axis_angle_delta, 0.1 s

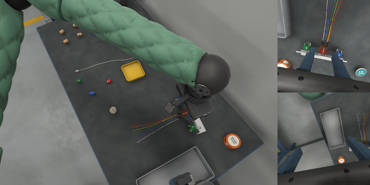R 539 63 261, 0 0 -100, 0 100 0, 110. L 696 276 91, 0 -1 -100, 9 100 -1, 40. Camera 484 158 622, 17 40 -90, 91 -41 -1

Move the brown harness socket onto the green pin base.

right position: 0.0 0.0 0.0; rotation: -0.29 0.91 0.29 0.1
left position: 0.1 0.0 -0.2
